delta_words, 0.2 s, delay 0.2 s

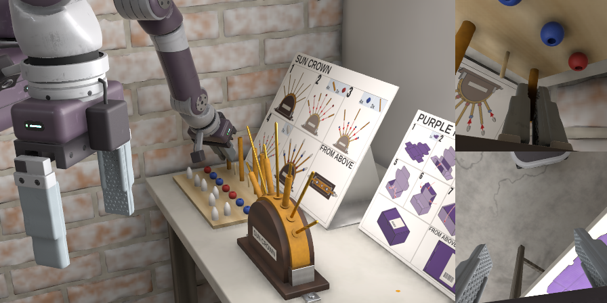R -138 243 503, 0 100 0, 38 0 92, 94. L -28 506 1401, 32 77 56, -87 0 50, 10. Base. Camera 1317, -2 34 94, 100 5 0

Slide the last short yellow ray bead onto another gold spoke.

R right 0 tipaway 0 L up 10 tipaway 0 close 3 B500500500
